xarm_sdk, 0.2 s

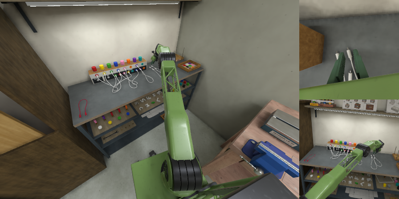R 1227 -277 40, 42 22 -88, 47 -88 0, 24. Base. Camera 17 169 648, 67 -23 -71, -32 -95 0
arm.set_servo_cartesian([1227.0, -277.1, 40.1, 179.9, -28.2, 28.4])
arm.set_gripper_position(199)
base.move(0.0, 0.0, 0.0)

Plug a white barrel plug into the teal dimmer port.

arm.set_servo_cartesian([1227.0, -277.1, 33.1, 180.0, -28.0, 28.1])
base.move(0.0, -0.1, 0.0)
